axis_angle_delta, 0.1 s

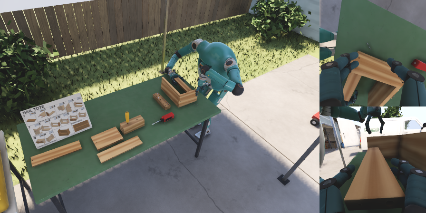R 359 -84 68, 3 100 -1, 100 -3 0, 82, tips 0 -50 146, 12 49 147, -12 49 146. L 393 227 175, 2 -1 -100, 94 34 1, 66, tips 0 42 146, 12 -41 147, -12 -41 146. Base. Camera 1525 1253 1359, -42 -60 -68, -84 53 5

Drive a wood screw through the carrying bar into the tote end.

right position: 0.0 0.0 0.0; gripper: 8.2; index: 0.0 0.0 0.0; middle: 0.0 0.1 0.0
left position: -1.4 -0.3 -0.2; rotation: 0.04 0.11 -0.99 8.0; thumb: 0.0 0.0 0.0; index: 0.0 -0.1 0.0; middle: 0.0 0.0 0.0
base: 0.0 0.0 0.0
